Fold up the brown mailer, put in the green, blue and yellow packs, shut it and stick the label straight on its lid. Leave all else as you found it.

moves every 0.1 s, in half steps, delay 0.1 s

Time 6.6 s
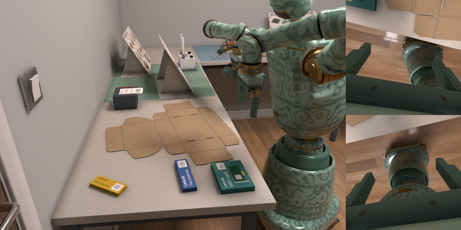C526 R568608558500600499491501600110e545558626 L556601470499600500493500600110e616525433

hold
R501494501 L501494501e501490504
R503484500e510470504 L503484500e506470514
R503472500e517448506 L503470500e508452520
R503460500500500503500e521438507 L506458500500500503500e510442521
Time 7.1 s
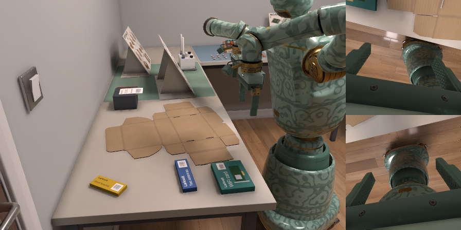C526 R568604558500600500491500600110e547553627 L556597470499600500493500600110e617520436

R501448501e525432509 L503448500e510436521
R501444501e527430507 L503444500e510436521
R501446501e524434507 L500446500e507442518
R501456501e520446506 L500456500e501450513
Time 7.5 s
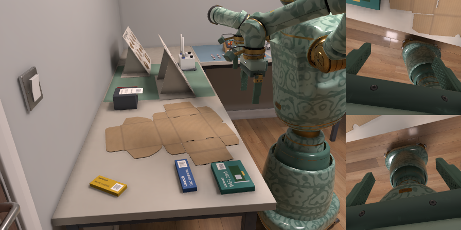C526 R568593558499600500491500600110e552538628 L557586470498600500493500600110e619507440

R500456500e521446504 L500456500e503450511
R500456500e520448503 L503456500e503452511
R501458501e517450503 L501458501e501454510
R503460500e517452503 L500460500e500456508
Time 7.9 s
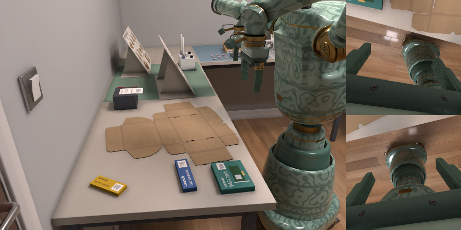C526 R568585558499600500491500600110e555530629 L557578470499600500493500600110e619499442

R500460500e517452503 L500460500e500456508
R500458500e517450503 L500456500e501456507
R500458500e516452502 L500458500e499456507
R500456500e516450502 L500456500e500454508
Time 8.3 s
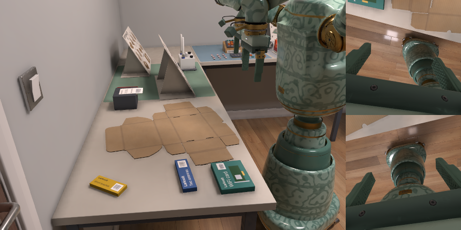C526 R568576558499600500491500600110e559519630 L557569470498600500493500600110e620489444

R499458501e516450502 L500458500e500456508
R500464500e513454502 L500464500499500499500e497460506
R500476500499500499500e511462500 L500476500e493466504
R500488500 Le494480503
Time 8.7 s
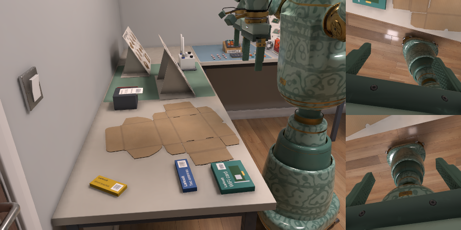C526 R568568558499600499491501600110e562509630 L556562470499600499493501600110e619480445

R499496501 L500498500
hold
hold
hold
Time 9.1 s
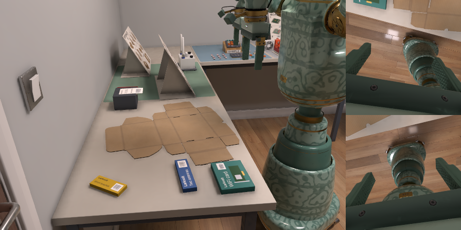C526 R567568558500600499491501600110e563507630 L556561470499600499493501600110e618478446

hold
B502501502
L500498500 B506502505
B511504508
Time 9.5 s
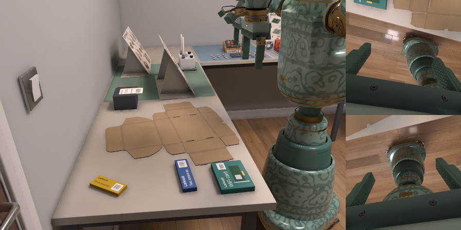C526 R567568557500600499491501600110e562506630 L556561469499600499492501600110e619478445

B515506512
B520508515
B523510518
B525511520
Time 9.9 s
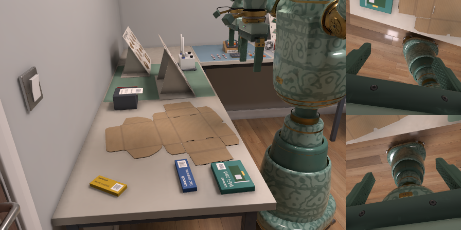C526 R560568551500600499487501599110e554506624 L553561462499600499489501599110e616478441

B525511520
B526510521
B525510520
B523509518
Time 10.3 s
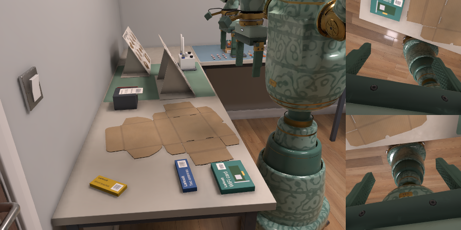C526 R551568539500600499481501598110e540506613 L548561451499600499483501598110e613478434

B520508515
B516507513
B511505509
B506503505
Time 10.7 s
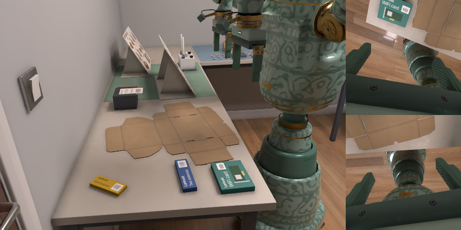C526 R544568531500600499477501597110e529506603 L545561442499600499479501598110e610478428

hold
hold
hold
hold
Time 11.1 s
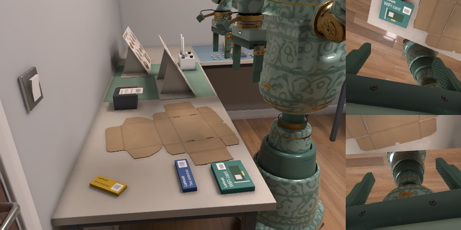C526 R543568530500600499477501597110e527506601 L545561441499600499478501598110e610478427

hold
hold
R506500500499502499500
R513502496496506493500e499504504
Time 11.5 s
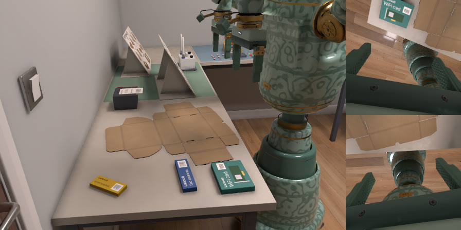C526 R543568530500600499477501597110e527507601 L545561441499600499478501598110e610478427

R523504489494512486500e497506506
R531506483492518480500e497508503
R540506478487524473500e496514507
R547502473486532466500e494520508
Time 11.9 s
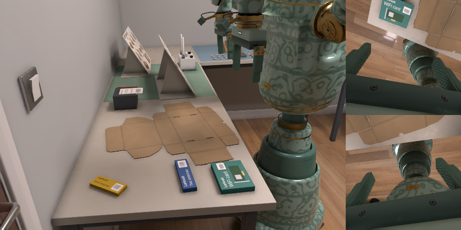C526 R548569527511599493487508599110e527508601 L545561441499600499478501598110e610478427

R554498469488540459500e494520511
R560492461488546450500e494522508
R563482455489552443500e493526513 Le499498501
R561468448489562435500e494528514
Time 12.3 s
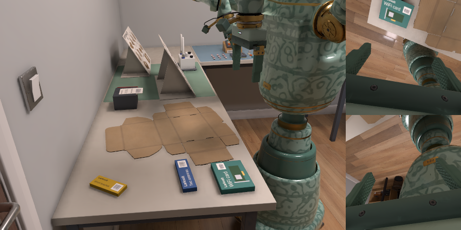C526 R561567519541588475527515595110e526513603 L545561441499600499478501598110e610477427

R553458442493570425500e494532517
R537444435499574417500e494534517
R520436429505580408500e494538517
R498432429511584400500e496542518
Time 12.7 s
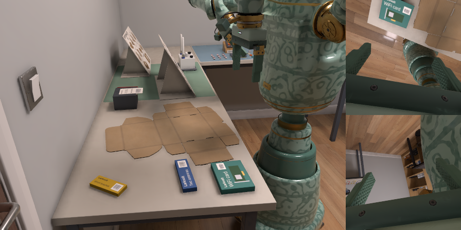C526 R569556505562556446573484567110e524519606 L545561441499600499478501598110e610478427

R469434429516588391500e497540520
R437440433521588384500e498540518
R410458443523590379500
R386484455526590373500
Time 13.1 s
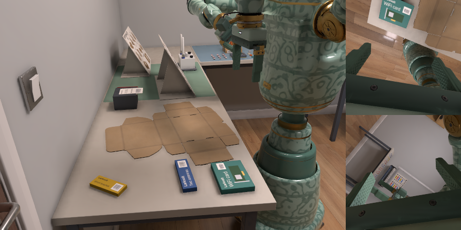C526 R561545493552523418563425519110e524525609 L545561441499600499478501598110e610477427

R369514472528588371500
R360546492528588369500
R363576515529588370500
R375606536529590373500
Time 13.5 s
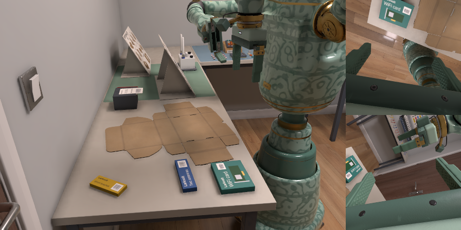C526 R533550488507514401474405485110e524533614 L545561441499600499478501598110e610478427

R392630559529590379500e507536521
R419642577529588387500
R446646593532588396500
R475646603533586403500
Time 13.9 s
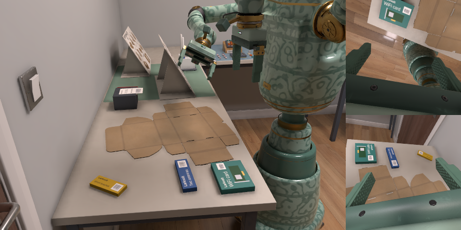C526 R512578501471545416408462511110e526541618 L545561441499600499478501598110e610478427

R501638612535582413500
R520626615537576424500e508524514
R536606611537568435500e510524513
R546588604537562444500e508522511
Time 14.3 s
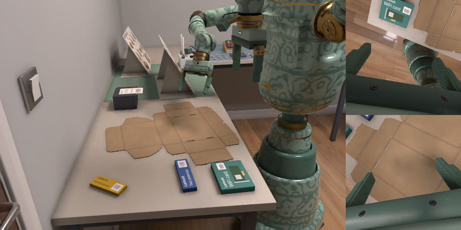C526 R513606524471581450420509560110e528547622 L545561441499600499478501598110e610478427

R552572598536556451500e507518510
R553556588534546458500e506514509
R549542575531538466500e506512506
R543530564527532473500e506510506
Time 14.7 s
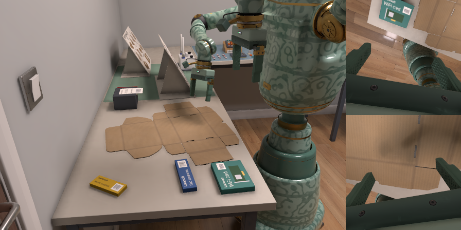C526 R524621545490598483455511589110e530552625 L545561441499600499478501598110e610478427

R536520551523524480500e504508504
R528512537517518486500e503506503
R518508524510512490500e501504501
R510504513506506494500e500502500
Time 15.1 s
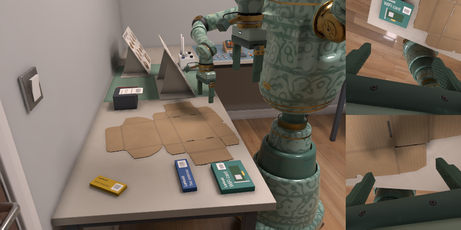C526 R530624553499600495469505595110e531553626 L545561441499600499478501598110e610478427

hold
hold
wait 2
L504500493500496500500
L510500482501488501500
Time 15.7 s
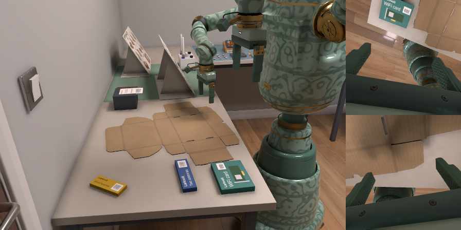C526 R531624554501600497470503595110e531553626 L545561441499600499478501598110e610478427

L517502469503478503500
L526506461504470504500e538512476
L534510452506462506500e550518471
L540516447507454504500e557524469
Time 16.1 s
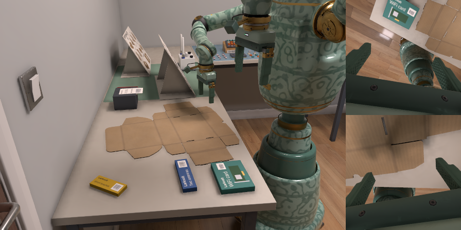C526 R531624554501600496470504595110e531553626 L548562435497600501464498593110e616479424

L547526445511448503500e562532466
L554538452517442503500e568540464
L557548464520440503500e570552462
L555562476523442500500e567566462
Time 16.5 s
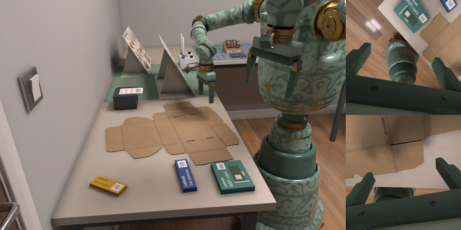C526 R531624554501600496470504595110e531553626 L559568423492599509429487569110e633489414

L552576493527446496500e561584459
L545590509528458495500e551604458
L532600527528476495500e534624458
L517606551525492495500e512636463
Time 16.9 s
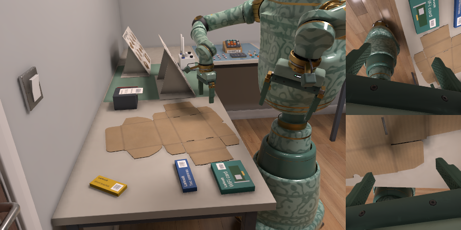C526 R531624554501600496470504595110e531553626 L568583422488596523410479539110e643504408

L501604575521506493500e483638472
L487598597518516493500
L475590614517524494500e436628490
L471576624510530496500e417614501
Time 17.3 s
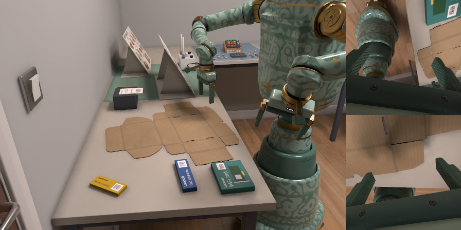C526 R531624554501600497470504595110e531553626 L568608439494591542410477538110e637539401

L467558628503536500500e398592511
L471548624497540500500e390572519
L471536613490542504500e385550526
L471528596484546510500e385534535
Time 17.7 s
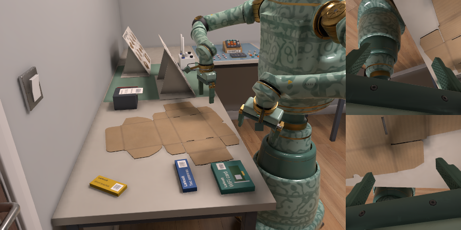C526 R531624554501600497470503595110e531553626 L562619463505590544421477557110e620553403

L470522578480550514500e389520539
L468516559477550517500e398506542
L466512542476548518500e409496542
L466508531476544518500e422490540
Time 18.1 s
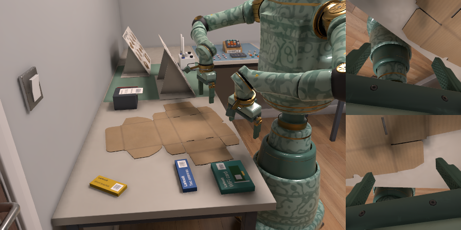C526 R531624554501600497470503595110e531553626 L555624480510596528448481583110e597558411

L467504524477538517500e435488536
L473500518480530517500e447486532
L479498513484524513500e460486525
L483498508489516508500e473490518
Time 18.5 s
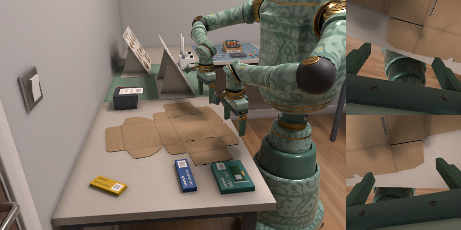C526 R531624554501600497470503595110e531553626 L548626486502600508478493597110e580555420

L490498504494508506500e486494511
L496498501497504503500
hold
hold
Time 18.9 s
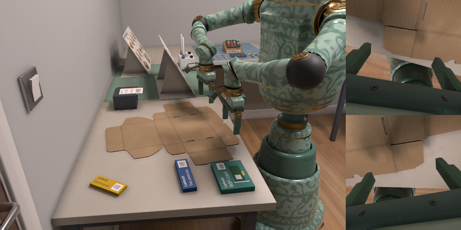C526 R531624554501600497470504595110e531553626 L546625487499600503484497599110e578554422

R500526500 L501526501
R501552499 L500550503
R500562497 L499560504
R499556499 L497556503
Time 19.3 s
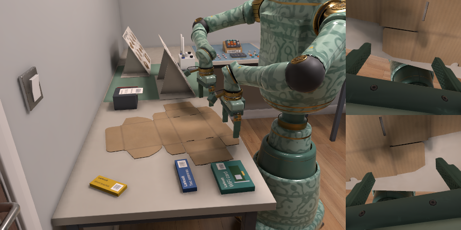C526 R531630553501600497470503595110e532557625 L546631487499600503484497599110e578557423

R500544500 L500544503
R501530499 L500530503
R503514492500498500500 L500514508
R503504486 L497508514
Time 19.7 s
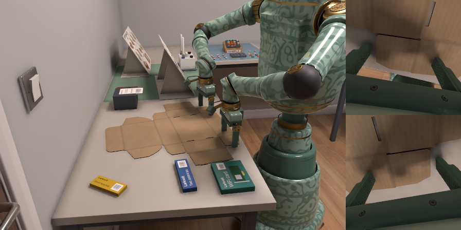C526 R530639553501600497471504596110e533562624 L545640487499600503484497599110e578563426

R503504483 L496508518503500500500
R503504483 L496508521
R503504486 L497508517
hold
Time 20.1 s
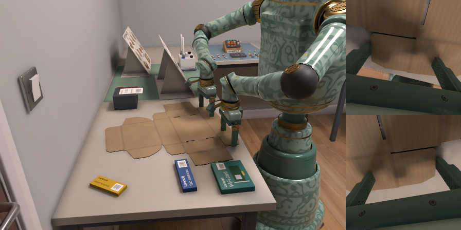C526 R531639551501600497470503595110e533563621 L545640489499600502483498599110e577563427

hold
L497506514
R502502487497500503500 L497502514503502503500
R502496487496500516500 L497498514500502514500
R502490487491498528500 L497492514497502528500
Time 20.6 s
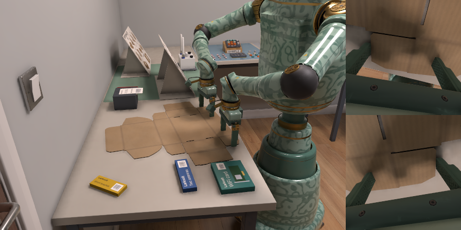C526 R531639551496600497470502596110e533563622 L545640489495600501483498599110e577563427

R504486487490498535500 L498488516494502537500
R507484484487500535500 L500484517496500535500
R504482482489506523500 L497482517501494524500
R500484480489512506500 L493484518508488511500
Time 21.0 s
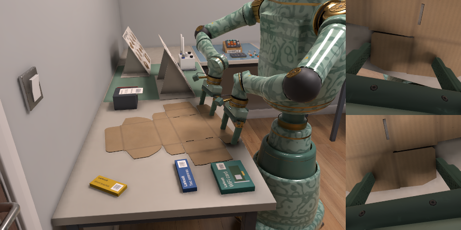C526 R531637551475597493471499596110e534565623 L545638490475597495482500598110e579565426

R497486480489514497500 L489486517510486504500
R497488480490514496500 L490486518511488500500
R502482476493508490500 L490480524511494492500
R506476469496500482500 L493476530513500485500
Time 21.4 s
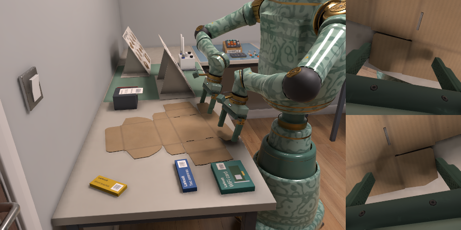C526 R529633549475597495483501598110e533564622 L543634490476597494472498596110e578564427

R509474466495494475500 L493472535514504480500
R509478466495494475500 L493476535517506480500
R503486477494496483500 L493486524513504487500
hold
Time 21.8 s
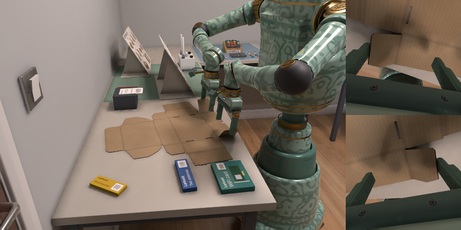C526 R531629545489599495480503598110e531560619 L542629495488599501474496596110e574560429

R503496497496500499500
hold
hold
hold
R499496501493498493460 L500494500511502497460
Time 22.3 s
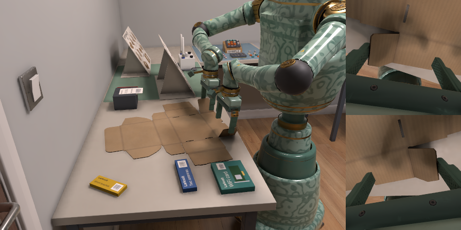C526 R531628544491599493480505598110e530560619 L542629496489599503474495596110e574560429

R499492504486494486460 L501492499520504494460
R499490504482494481460 L500490497524504493460
R499490501480494483500 L500490500524504493462
R501492493475496486500 L499490507528504497500
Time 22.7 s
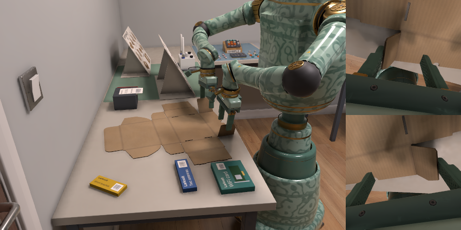C526 R530627544502598483477517596109e533560626 L542627495493598516476483595050e580560423

R504492482470498490460 L497492520531502503500
R509500466470500493466 L493498535530500507500
R513508453475500494500 L490508549527500507500
R512522452483500497500 L490524549518500504500
